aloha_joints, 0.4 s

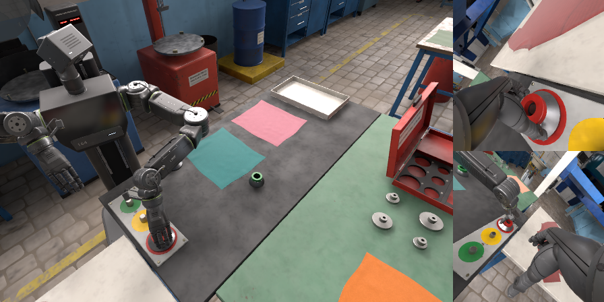R joints 146 45 -116 133 -85 60 -113, 401 -90 1061, 0 0 -100, 94 35 0, 81, tips 13 -10 103, 18 89 104, 3 90 105, -11 90 102, -24 88 86. L joints 84 34 -89 96 55 -67 59, 593 83 865, -3 0 -100, -98 18 3, 74, tips 13 4 105, 18 -82 106, 4 -83 106, -11 -82 102, -23 -81 90. Torso joints 627. Base. Camera 1097 108 1659, -65 31 -69, 47 88 -4
[1.468, 0.586, -1.562, 1.669, 0.963, -1.167, 1.026, 0.92, 0.013, 0.004, 0.105, 0.018, -0.082, 0.106, 0.004, -0.083, 0.106, -0.011, -0.082, 0.102, -0.023, -0.081, 0.090, 2.542, 0.788, -2.020, 2.315, -1.491, 1.052, -1.972, 1.00, 0.013, -0.010, 0.103, 0.018, 0.089, 0.104, 0.003, 0.090, 0.105, -0.011, 0.090, 0.102, -0.024, 0.088, 0.086, 0.627, 0.000, 0.000, 0.000]

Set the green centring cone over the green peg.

[1.492, 0.586, -1.566, 1.672, 0.984, -1.175, 1.025, 0.90, 0.013, 0.004, 0.105, 0.017, -0.082, 0.106, 0.003, -0.082, 0.106, -0.011, -0.083, 0.102, -0.023, -0.082, 0.089, 2.540, 0.788, -2.021, 2.317, -1.495, 1.050, -1.969, 1.00, 0.013, -0.010, 0.103, 0.018, 0.089, 0.104, 0.003, 0.090, 0.105, -0.011, 0.090, 0.102, -0.024, 0.088, 0.086, 0.628, 0.000, 0.000, 0.000]
